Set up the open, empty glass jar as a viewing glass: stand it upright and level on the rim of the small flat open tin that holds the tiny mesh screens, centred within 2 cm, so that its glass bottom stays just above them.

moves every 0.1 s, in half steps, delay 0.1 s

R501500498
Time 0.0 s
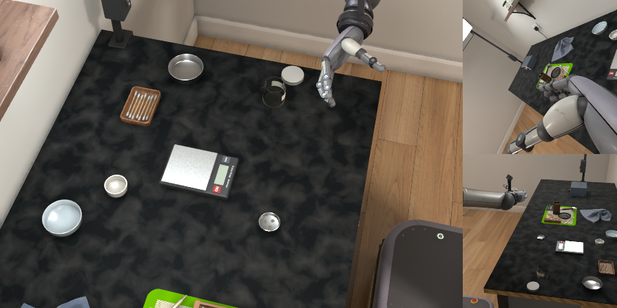C556 R551720437531496405413540470080t513490603i518589604m503590605r489590602e621694523

R498500499
R491502499501504503500
R477506501504512508500
R458514505505520513500
R439522514509530518500
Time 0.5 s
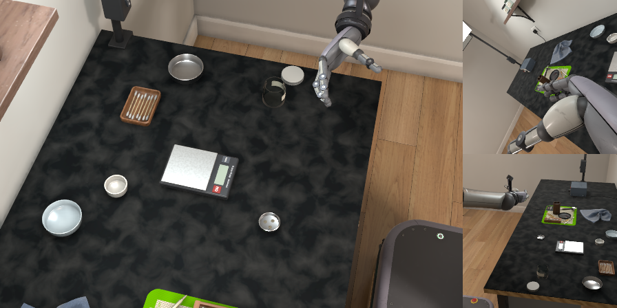C556 R549721438527498404411538474080t513490603i518589604m503590605r489590602e620694523

R424532522513538524500
R410540535519548525500
R401552548527554524500
R397564565534560521500
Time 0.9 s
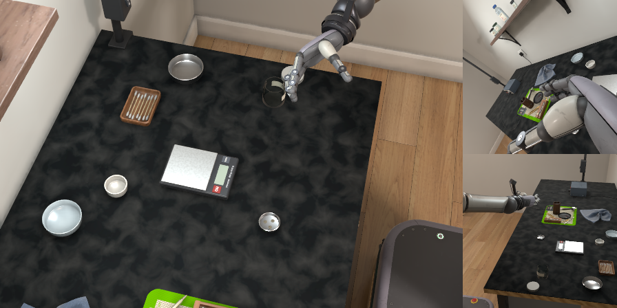C556 R533728443500510400403525502080t513490603i518589604m503590605r489590602e616701525

R399576583541564514500
R406588600549566507500e478562521
R420598615556564500500e481564521
R442610625561562489500e484570523
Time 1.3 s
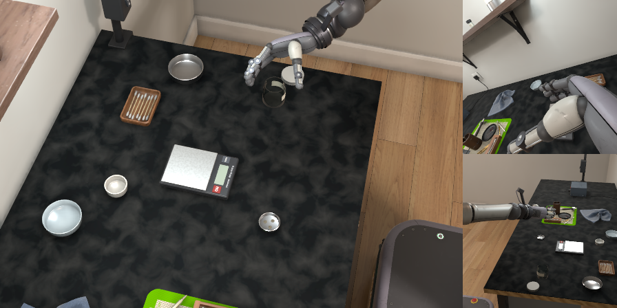C556 R517740457468530410409514538080t513490603i518589604m503590605r489590602e613708528

R464616633562558477500e488566521
R487618635562554467500e490564518
R509614631559546461500e494560515
R529606620555540456500e496554512
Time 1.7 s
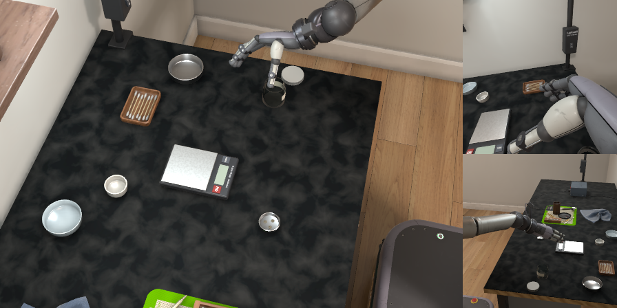C556 R510761480449563442428505569080t513490603i518589604m503590605r489590602e610719531

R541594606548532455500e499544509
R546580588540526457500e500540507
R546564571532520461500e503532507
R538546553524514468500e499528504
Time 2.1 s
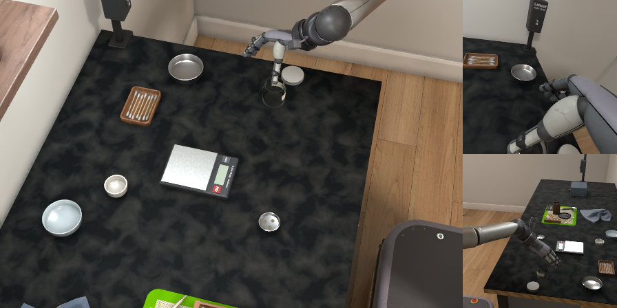C556 R516778499460587471443501582080t513490603i518589604m503590605r489590602e610728534

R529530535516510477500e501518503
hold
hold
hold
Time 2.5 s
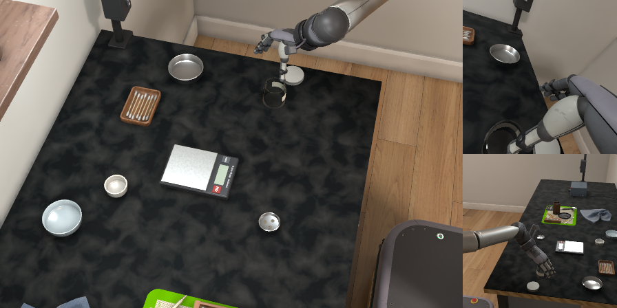C556 R521784506470594481448501585080t513490603i518589604m503590605r489590602e610732534

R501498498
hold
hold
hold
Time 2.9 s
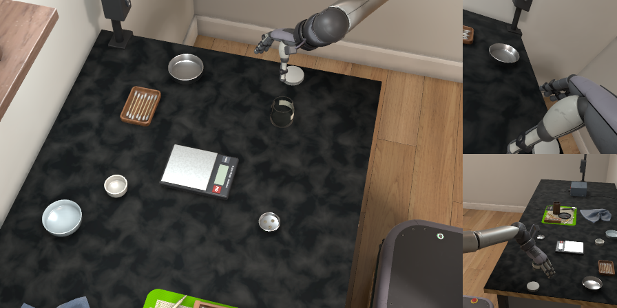C556 R521784506470594481448500585080t513490603i518589604m503590605r489590602e610732534

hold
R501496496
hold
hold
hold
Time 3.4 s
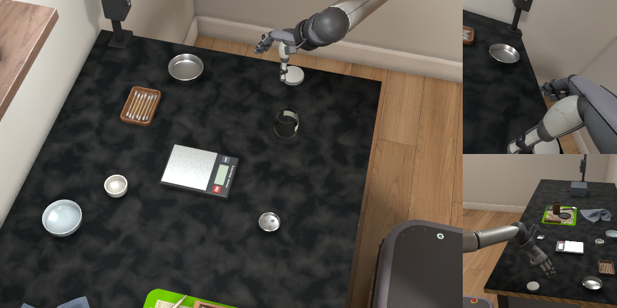C556 R521783506470594481448500585080t513490603i518589604m503590605r489590602e610732534

R509496484t500501501i500499501m500498500r500498500
R519492469t500505501i500495501m500495500r500495500
R530488446t500504501m500495500
R542484429t500505501i500499500m500499500r500496500
R549482415503500499500t500511502i500499500m500499500
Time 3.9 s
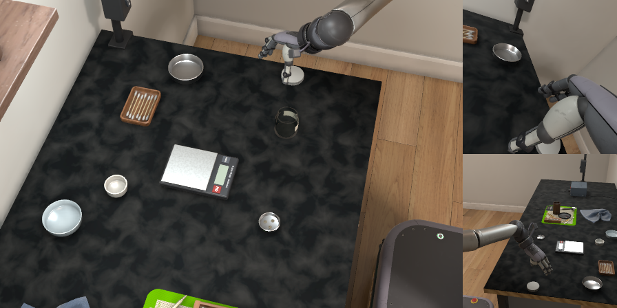C556 R524783502470594481448500585078t513493604i518583606m503586605r490586602e610731534

R554480408t500503501i500504499r500499500
R549482415t500506501i500502499m500497500
R542484425t500510501i500499500m500495500
R533488442t500512501i500496501
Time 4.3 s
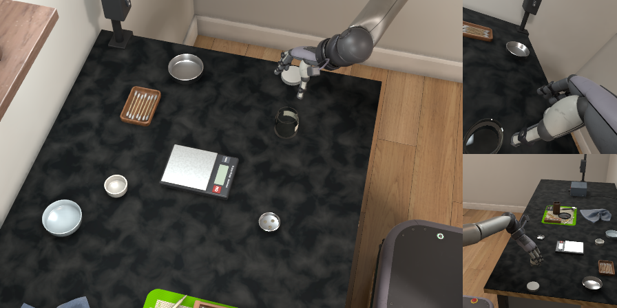C556 R532780487470594482448499585072t513499606i517582606m503584605r490584602e607728531

R524492458t500493499i500502499m500501500e489500492
R515494474t500488498
hold
hold
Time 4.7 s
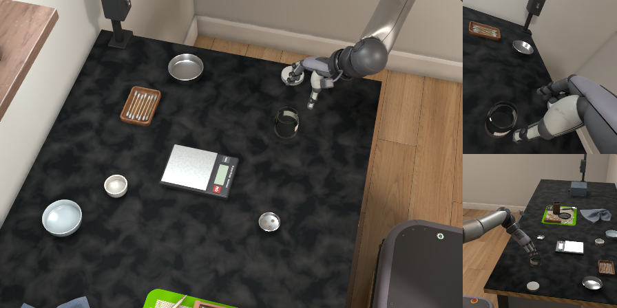C556 R537778480470594482448499585069t513500606i517581607m503583605r490584602e605727529

hold
hold
R491516496
R480534491t500502500m500498500r500498500
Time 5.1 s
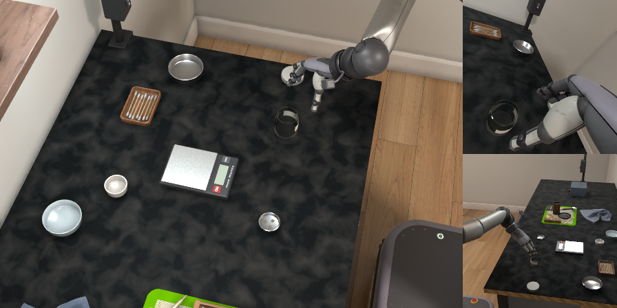C556 R537778479470594482448500585074t513495604i517580607m503584605r490584602e604727529

R471558485i500502498
R467570482t500503500i500502498m500497500r500497500
R468574483i500503498
R474568485t500505500i500499498m500495500r500495500
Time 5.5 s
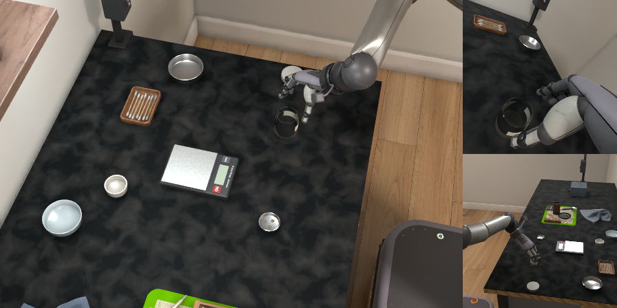C556 R532788477471594482448500585070t513498604i517579607m503581605r490581602e601731526

R482556487499500502500t500503501i500504499m500499500r500497500
R488542489t500512501i501500500m500497500
R493524493t500502500i500500499m500498500r500499500
Rt500500499i500499499
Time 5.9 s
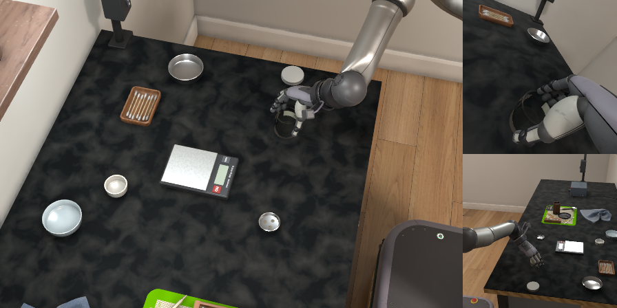C556 R529797475470594482448500585062t513505605i518581606m503578605r490578602e597735522

Rt500494499i500500499r500499500
Ri500498499m500495500r500495500
Ri500496500
Ri500496500m500495500r500495500
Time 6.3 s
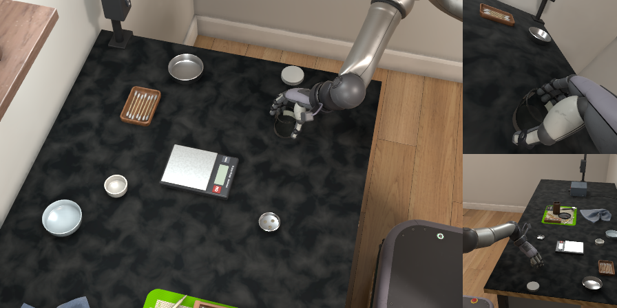C556 R529798475470594482448500585063t513501604i517578605m503575605r490575602e596736522

Ri500495500m500495500r500495500
Rm500495500r500495500
Ri500496500m500495500r500495500
Ri500495500m500495500r500495500
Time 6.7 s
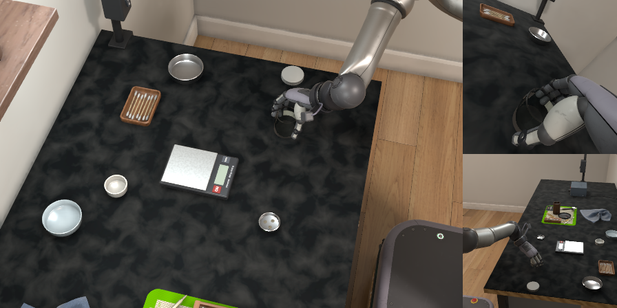C556 R529798475470594482448500585058t513500604i517573605m504569605r490569602e596736522

Ri500495500m500495500r500495500
Ri500495500m500495500r500495500
R501500498i500495500m500495500r500495500
Ri500495500m500495500r500495500
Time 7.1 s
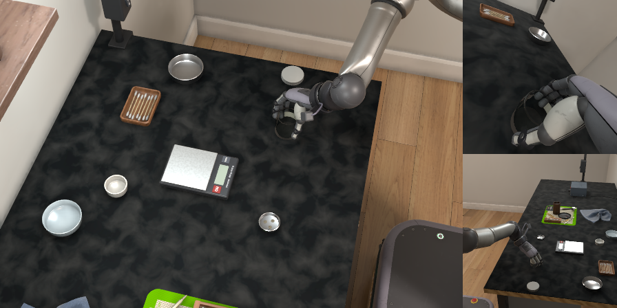C556 R529798475470594482448500585052t513500604i517567605m504563605r490563602e596736522

Ri500495500m500495500r500495500
Ri500495500m500500499r500495500
Ri500495500m500501500r500495500
Ri500495500r500495500
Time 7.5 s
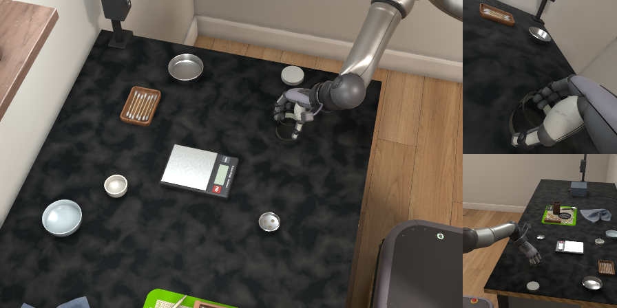C556 R529798475470594482448500585049t513499604i517561605m504560605r490557602e596736522

Ri500495500r500495500
Rt500506501i500498500m500499500r500499500
Rt500517501i500493498m500496499r500501500
Rt501527499i500489496m500493498
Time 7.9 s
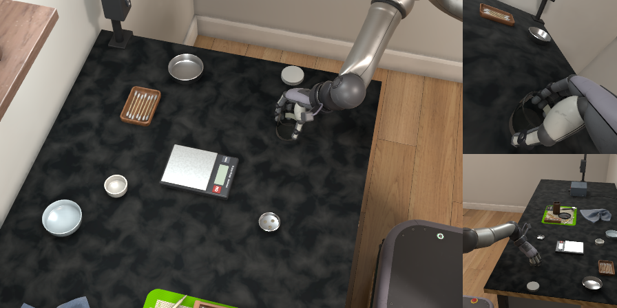C556 R529798475470594482448500585047t513500605i517558606m504561605r490553602e596736522

Rt501528497i500485495m500493497
Rt501526497m500492497r500494498
Ri499484495m500491497
hold
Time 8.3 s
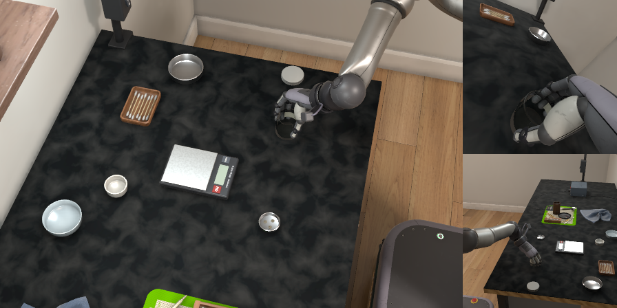C556 R529798475470594482448500585043t513503605i518559605m503560605r489554602e596736522

hold
R499478497e502496501
R498456492500498500500e502488501
R494426477500494500500
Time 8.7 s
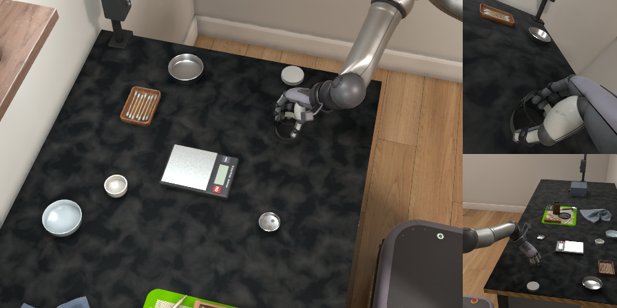C556 R528797475470594482448500585043t513503605i517558605m503560605r489553602e596736522

R493412454500490500500
R486418422500488500500
R479438393500488500500
R474466372501486498500e444492412
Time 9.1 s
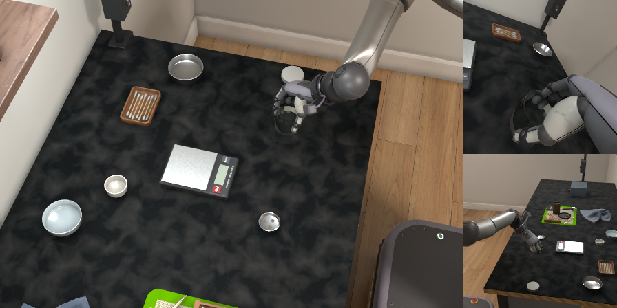C556 R527783467471594480443500582043t513503605i517558605m503560605r489553602e595731520

R474486362500486500500
R475502361500486500500
R475506364500486500500
R478506378500488500500
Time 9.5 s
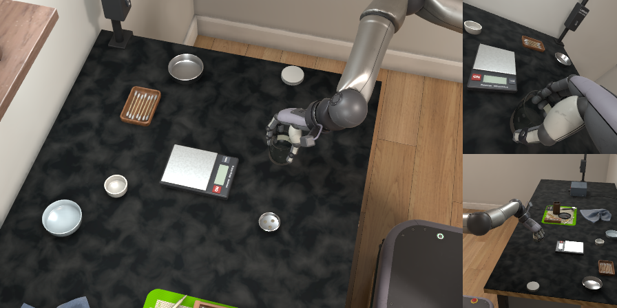C556 R522781444473594478437500578043t513503605i517558605m503560605r489553602e585730504

R480504391500490500500t499526497m501493498
R487504418499492502500
R491502440499494502500
R495500465
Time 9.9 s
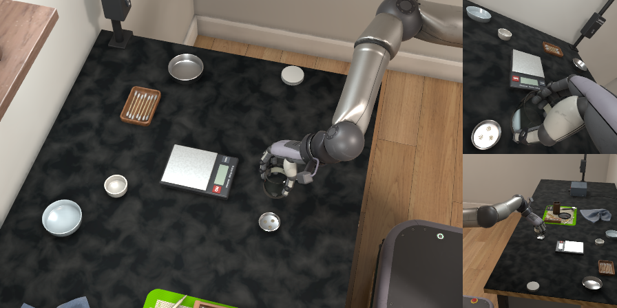C556 R519782426475594477432500574043t513503605i517558605m504560605r489553602e581731487

hold
hold
hold
hold
hold
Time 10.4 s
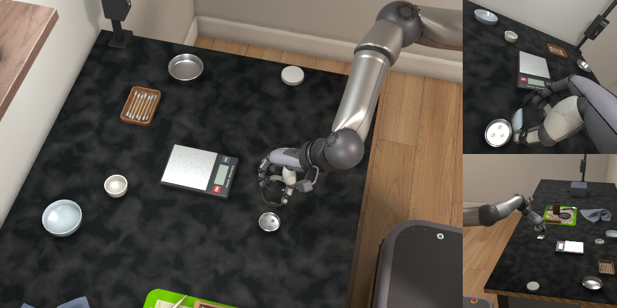C556 R519783423475594476432500573043t513503604i517558605m504560605r489553602e580731483

hold
R501498503
hold
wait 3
R498506489
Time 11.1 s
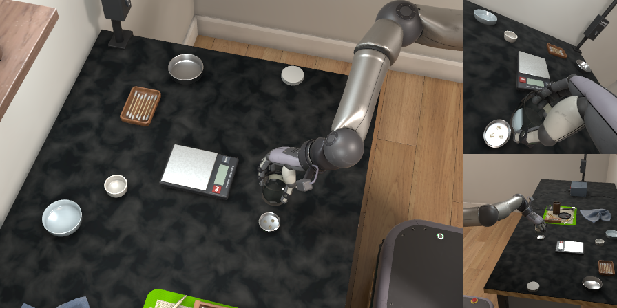C556 R518783423475594476432500573043t513503604i517558605m504560605r489553602e580731483

R494516477
R491526467
R491532467502498501500
R492534473
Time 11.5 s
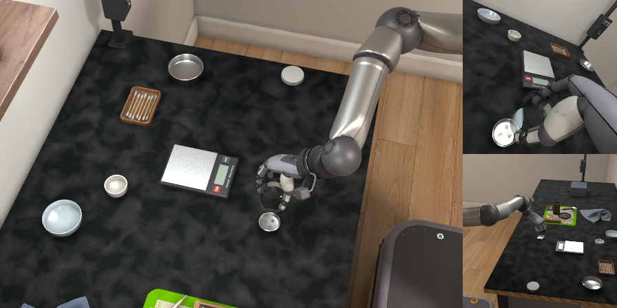C556 R517786420475594476432500573043t513503604i517558605m504560605r489553602e580733480

R495532479
R496530485
R498528489e498524489
R499524494
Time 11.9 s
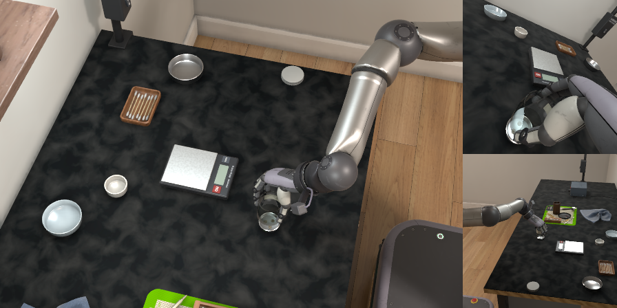C556 R516791416475594476431500573043t513503604i517558605m504560605r489553602e579736475

R499518497
R501512498
R501508498t500520499i499488497m500495499r501497499
Rt500507500i500496499m500498499r500499500
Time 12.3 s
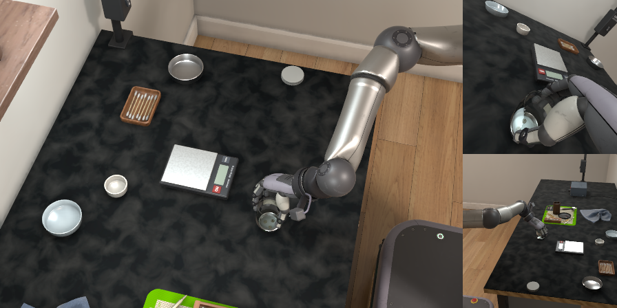C556 R516795416475594477431500573043t513503604i517558605m504560605r489553602e579739474

Rt500499500i500501500m500501500r500501500
Rt500498500i500502500m500502500r500502500
Rt500497500i500503500m500503500r500504500
Rt500497500i500504500m500504500r500505500
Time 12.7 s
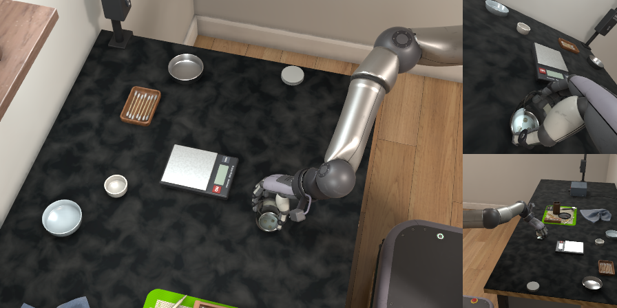C556 R516795416475594477431500573048t513500604i517560605m503562605r489555602e579739474

Rt500492499i500518500m500516500r500516500
Rt500495500m500516500r500522500
Rt500500501
Rt500505501
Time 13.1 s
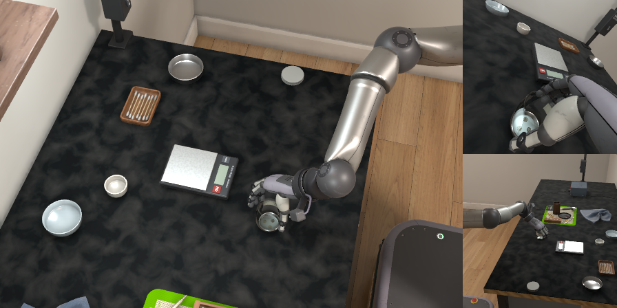C556 R516795416475594476431500573070t512494604i517576606m503576605r489573603e579739474

hold
Rt500504500i500501500
hold
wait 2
R503492502t500497500i500503500m500503500r500503500
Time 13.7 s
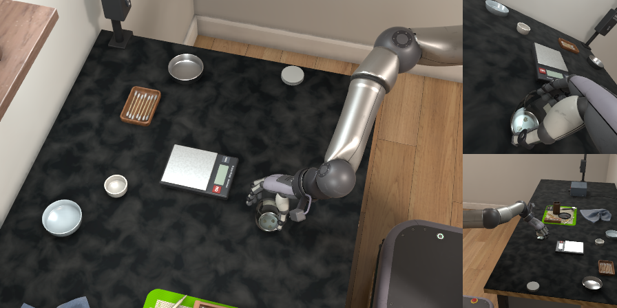C556 R516795416475594476431500573067t513500605i517579605m503579605r489579602e579739474

R507480505t500495500i500505500m500505500r500505500
R511464508t500495500m500505500r500505500
R515450513t500496500i500504500m500504500r500505500
R520432516t500497499i500503500m500504500r500504500
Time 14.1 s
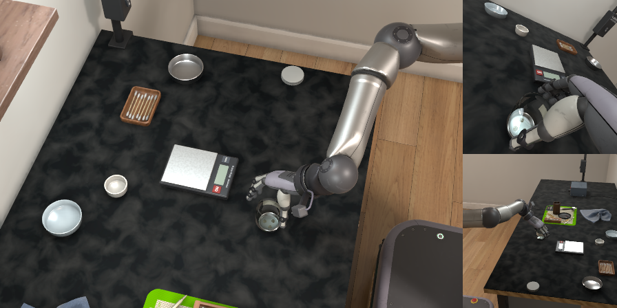C556 R517792417475594476431500573077t513495605i518584605m503584605r489584602e579738475

R522420520t500496499i500503499m500505500r501505500
R524412522t500496499i500503499
R524414522r500503500
R522426518m500501500r500501500
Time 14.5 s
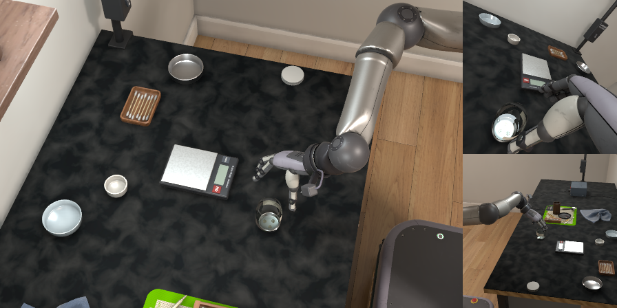C556 R520778420474594476431500573080t513490603i518587605m503589605r490589602e580730481

R516444511
R510468507
hold
hold
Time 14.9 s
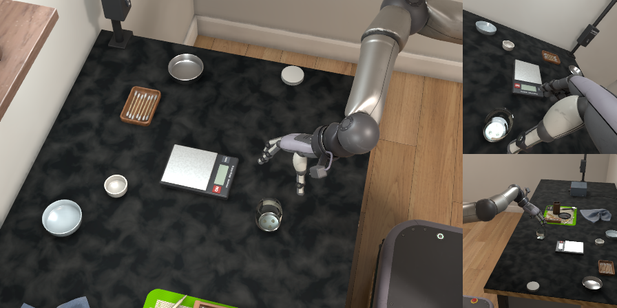C556 R523770422475594476431500573080t512490603i518589604m503589605r490590602e581725484

hold
hold
hold
hold
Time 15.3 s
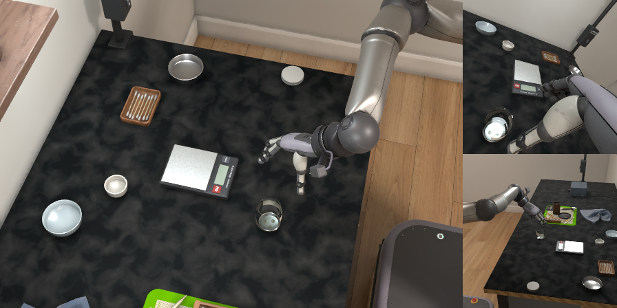C556 R523770422475594476431500573080t512490603i518589604m503589605r490590602e581724485

hold
hold
hold
hold
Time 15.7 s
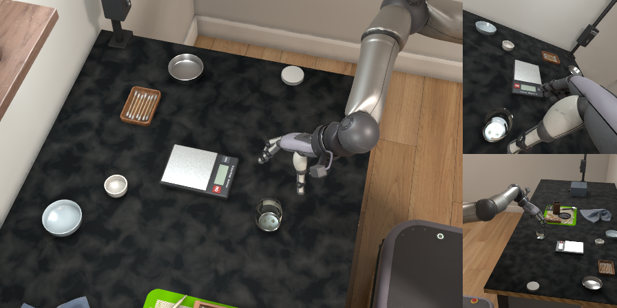C556 R523770422475594476431500573080t512490603i518589604m503589605r490590602e581724485

done
